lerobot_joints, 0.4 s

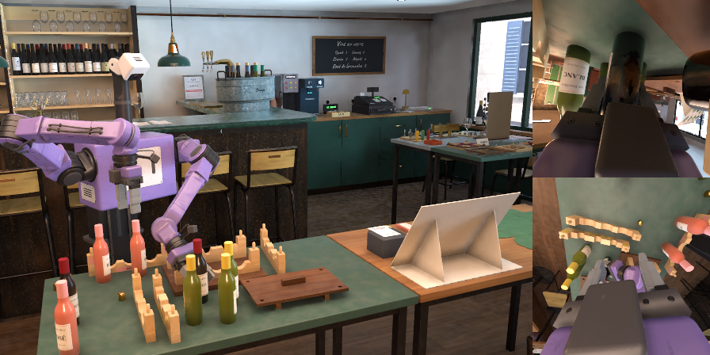R joints 142 46 48 97 90 105 -86, 502 -259 1121, 0 0 -100, -100 0 0, 61. L joints 95 -16 51 65 -106 -73 -47, 620 -98 877, 78 10 -62, -13 99 0, 54. Torso joints 760. Base. Camera 1741 -942 1507, -69 69 -22, 71 70 -2
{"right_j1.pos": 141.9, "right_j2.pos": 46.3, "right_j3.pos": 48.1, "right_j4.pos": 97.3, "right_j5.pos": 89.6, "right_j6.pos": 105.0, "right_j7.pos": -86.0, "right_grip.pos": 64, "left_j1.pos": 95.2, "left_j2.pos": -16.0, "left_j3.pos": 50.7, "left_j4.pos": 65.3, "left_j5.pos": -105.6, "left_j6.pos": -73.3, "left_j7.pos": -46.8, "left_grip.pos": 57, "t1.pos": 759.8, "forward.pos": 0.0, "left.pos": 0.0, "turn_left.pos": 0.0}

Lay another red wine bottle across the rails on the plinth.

{"right_j1.pos": 142.0, "right_j2.pos": 46.3, "right_j3.pos": 48.1, "right_j4.pos": 97.4, "right_j5.pos": 89.6, "right_j6.pos": 105.0, "right_j7.pos": -86.0, "right_grip.pos": 64, "left_j1.pos": 103.1, "left_j2.pos": -12.0, "left_j3.pos": 56.9, "left_j4.pos": 72.0, "left_j5.pos": -100.1, "left_j6.pos": -78.0, "left_j7.pos": -49.5, "left_grip.pos": 47, "t1.pos": 759.9, "forward.pos": 0.0, "left.pos": 0.0, "turn_left.pos": 0.0}
